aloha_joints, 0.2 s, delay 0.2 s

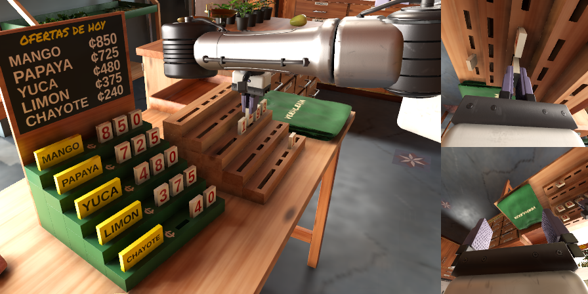R joints 121 63 -96 129 -65 98 -113, 359 -269 429, 0 0 -100, 0 100 0, 94. L joints 82 25 -98 94 82 -80 3, 526 77 155, 0 1 -100, 92 39 0, 9. Torso joints 465. Camera -179 747 573, 68 -54 -49, -62 -78 1
[1.434, 0.442, -1.703, 1.644, 1.426, -1.395, 0.058, 0.09, 2.117, 1.101, -1.671, 2.260, -1.132, 1.712, -1.964, 1.00, 0.465]

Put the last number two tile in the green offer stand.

[1.524, 0.583, -1.660, 1.824, 1.498, -1.473, 0.039, 0.00, 2.112, 1.103, -1.674, 2.264, -1.139, 1.707, -1.963, 1.00, 0.468]
